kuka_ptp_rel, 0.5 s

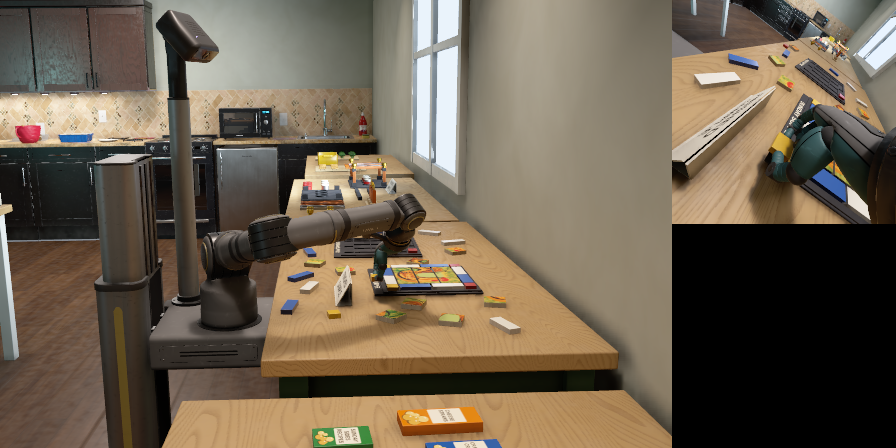R joints 69 73 96 99 -34 85 -56, 404 14 41, -24 0 -97, -1 100 0, 12, tips 14 22 90, 14 57 92, 5 37 56. Torso joints 452. Base. Camera 252 -1536 476, 4 98 -19, 100 -4 -1

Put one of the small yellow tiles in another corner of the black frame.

PTP_REL {A1 -14.97, A2 -5.38, A3 -1.10, A4 4.29, A5 0.89, A6 -14.82, A7 14.48}
GRIP(0.0)
SET_thumb({thumb_x 0.8, thumb_y 1.0, thumb_z 0.2})
SET_middle({middle_x 0.0, middle_y 0.5, middle_z -1.5})
SET_torso({t1 -1.1})
